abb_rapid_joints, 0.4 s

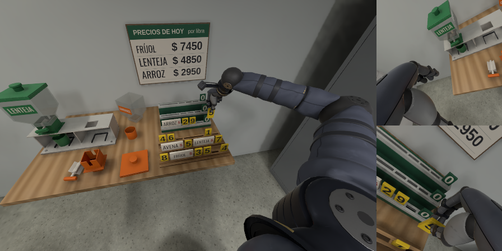R joints 92 76 -88 104 -117 69 -129, 556 -435 963, 1 0 -100, 94 -33 1, 3, tips 15 37 124, 24 55 126, 7 55 126, -10 41 58, -21 40 53. L joints -11 120 31 107 104 -65 33, 497 353 1147, 0 0 -100, -100 0 0, 96, tips 15 12 123, 21 -106 124, 4 -106 125, -13 -107 122, -28 -104 102. Torso joints 629. Base. Head -31 41. Camera 122 -43 1349, 65 -39 -65, -51 -86 0
T_ROB_R: MoveAbsJ [92.3,76.3,-87.8,104.0,-116.8,68.9,-128.5], vmax, fine, tool0;
T_ROB_R: g_MoveTo 3.1;
T_ROB_R: Set_thumb [15.0,36.9,124.1];
T_ROB_R: Set_index [23.7,55.0,125.6];
T_ROB_R: Set_middle [6.6,54.9,125.6];
T_ROB_R: Set_ring [-9.6,40.9,57.6];
T_ROB_R: Set_little [-21.2,39.7,52.7];
T_ROB_L: MoveAbsJ [-10.8,119.5,30.6,107.1,103.8,-65.0,33.2], vmax, fine, tool0;
T_ROB_L: g_MoveTo 96.0;
T_ROB_L: Set_thumb [15.0,12.0,123.1];
T_ROB_L: Set_index [21.1,-105.6,124.2];
T_ROB_L: Set_middle [4.0,-106.2,125.3];
T_ROB_L: Set_ring [-12.6,-106.9,121.5];
T_ROB_L: Set_little [-28.1,-104.4,102.2];
Set_torso [628.5];
Set_base [0.0,0.0,0.0];
Set_head [-30.8,40.9];

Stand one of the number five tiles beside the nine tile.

T_ROB_R: MoveAbsJ [90.0,65.2,-91.5,91.6,-120.2,62.9,-126.6], vmax, fine, tool0;
T_ROB_R: g_MoveTo 0.0;
T_ROB_R: Set_thumb [16.9,52.8,118.1];
T_ROB_R: Set_index [22.0,47.1,122.6];
T_ROB_R: Set_middle [5.9,47.2,121.9];
T_ROB_R: Set_ring [-10.6,41.9,56.5];
T_ROB_R: Set_little [-21.4,41.2,51.2];
T_ROB_L: MoveAbsJ [-10.6,119.6,30.7,107.0,104.0,-65.2,33.1], vmax, fine, tool0;
Set_torso [626.3];
Set_base [0.1,0.0,0.0];
